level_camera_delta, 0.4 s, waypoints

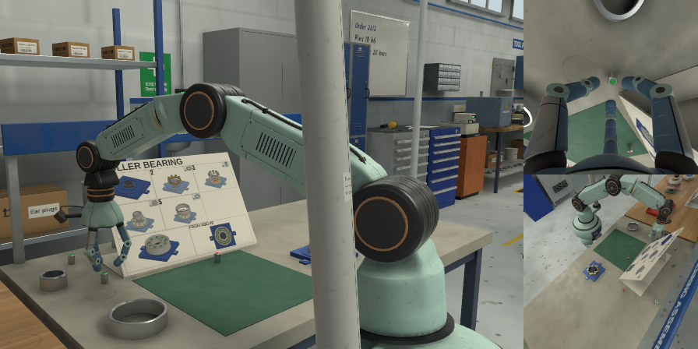R -368 392 1062, 0 100 -1, 26 1 97, 38, tips 0 -27 146, 23 13 146, -24 14 146. Base. Camera 1327, 0 17 99, 100 -1 0

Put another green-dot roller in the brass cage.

R498525503501500501487t500507500i494496500m505497500 B500500500
